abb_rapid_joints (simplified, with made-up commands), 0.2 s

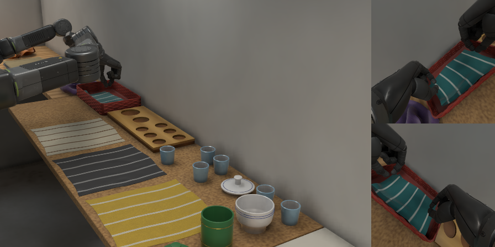R joints 105 3 -88 60 -119 72 -112, 685 48 101, 2 10 -99, 100 -8 1, 0, tips 16 39 122, 17 54 123, 6 44 73, -10 40 65, -21 39 59. L joints 93 27 -58 50 78 -69 -9, 728 202 101, -4 -10 -99, -88 48 -1, 0, tips 16 -37 122, 17 -57 124, 6 -43 73, -10 -40 65, -21 -40 59. Torso joints 165. Base. Camera -380 -1375 602, 68 65 -35, 69 -72 0
T_ROB_R: MoveAbsJ [104.7,3.3,-88.2,60.4,-119.5,71.9,-112.0], v10, fine, tool0;
T_ROB_R: g_MoveTo 0.0;
T_ROB_R: Set_thumb [15.7,38.9,122.4];
T_ROB_R: Set_index [16.7,53.6,123.2];
T_ROB_R: Set_middle [6.2,43.6,73.0];
T_ROB_R: Set_ring [-9.7,40.5,64.9];
T_ROB_R: Set_little [-21.4,39.1,58.6];
T_ROB_L: MoveAbsJ [92.6,26.8,-58.4,50.2,77.8,-69.5,-9.1], v10, fine, tool0;
T_ROB_L: g_MoveTo 0.0;
T_ROB_L: Set_thumb [16.1,-37.2,122.4];
T_ROB_L: Set_index [16.6,-56.9,123.8];
T_ROB_L: Set_middle [6.3,-43.3,73.0];
T_ROB_L: Set_ring [-9.8,-40.4,65.1];
T_ROB_L: Set_little [-21.4,-39.6,58.6];
Set_torso [164.7];
Set_base [0.0,0.0,0.0];

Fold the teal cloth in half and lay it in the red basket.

T_ROB_R: MoveAbsJ [102.6,2.0,-88.7,56.0,-119.5,67.9,-116.0], v150, fine, tool0;
T_ROB_R: g_MoveTo 4.7;
T_ROB_R: Set_thumb [14.5,32.4,124.0];
T_ROB_R: Set_index [15.5,61.2,125.4];
T_ROB_R: Set_middle [6.0,43.6,74.9];
T_ROB_R: Set_ring [-9.8,40.0,66.7];
T_ROB_R: Set_little [-21.2,39.1,60.3];
T_ROB_L: MoveAbsJ [92.1,23.4,-58.2,43.3,78.4,-68.0,-15.3], v150, fine, tool0;
T_ROB_L: g_MoveTo 1.0;
T_ROB_L: Set_thumb [15.1,-32.2,124.4];
T_ROB_L: Set_index [15.6,-60.9,125.8];
T_ROB_L: Set_middle [6.3,-43.3,74.0];
T_ROB_L: Set_ring [-9.8,-40.4,65.3];
T_ROB_L: Set_little [-21.4,-38.6,59.6];
Set_base [-0.1,0.0,0.0];
